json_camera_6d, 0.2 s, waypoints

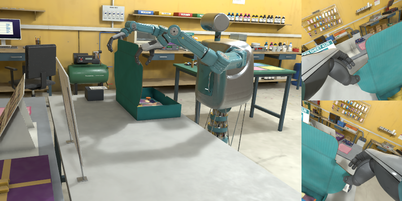R -238 -338 2026, -5 99 -10, -93 -8 -36, 35, tips 15 22 125, 21 71 125, 4 72 125. L -42 -199 1559, -30 81 50, 89 6 45, 34, tips 15 -23 124, 21 -72 125, 4 -71 125. Base. Camera 568, 5 -96 -27
{"right": {"position": [-0.238, -0.338, 2.026], "rotation": [0.369, -0.079, -0.926, -0.928, -0.081, -0.363], "gripper": 0.035, "thumb": [0.015, 0.022, 0.125], "index": [0.021, 0.071, 0.125], "middle": [0.004, 0.072, 0.125]}, "left": {"position": [-0.042, -0.199, 1.559], "rotation": [-0.331, -0.582, 0.742, 0.893, 0.060, 0.445], "gripper": 0.034, "thumb": [0.015, -0.023, 0.124], "index": [0.021, -0.072, 0.125], "middle": [0.004, -0.071, 0.125]}, "base": [0.000, 0.000, 0.000]}

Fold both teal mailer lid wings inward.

{"right": {"position": [-0.238, -0.338, 2.025], "rotation": [0.369, -0.079, -0.926, -0.928, -0.082, -0.363], "gripper": 0.034, "thumb": [0.015, 0.022, 0.125], "index": [0.021, 0.071, 0.126], "middle": [0.004, 0.072, 0.125]}, "left": {"position": [-0.042, -0.199, 1.560], "rotation": [-0.331, -0.583, 0.742, 0.893, 0.061, 0.446], "gripper": 0.034, "thumb": [0.015, -0.023, 0.124], "index": [0.021, -0.072, 0.125], "middle": [0.004, -0.071, 0.125]}, "base": [0.000, 0.000, 0.000]}
